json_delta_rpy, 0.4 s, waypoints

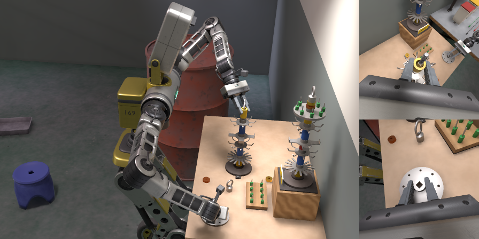R 313 -326 27, 9 73 -68, 99 -13 0, 27. L 397 1 301, 45 -58 -68, -79 -61 0, 26. Base. Camera 339 -1601 1205, -11 85 -52, 99 14 1

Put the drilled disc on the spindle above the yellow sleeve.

{"right": {"position": {"x": -0.3, "y": 0.3, "z": -0.8}, "rotation": {"roll": -0.1, "pitch": 0.0, "yaw": 0.0}, "grip": 0.00}, "left": {"position": {"x": -0.1, "y": 0.0, "z": -10.8}, "rotation": {"roll": 0.1, "pitch": 0.1, "yaw": 0.0}, "grip": 0.01}, "base": {"forward": -0.2, "left": 0.0, "turn_left": 0.0}}
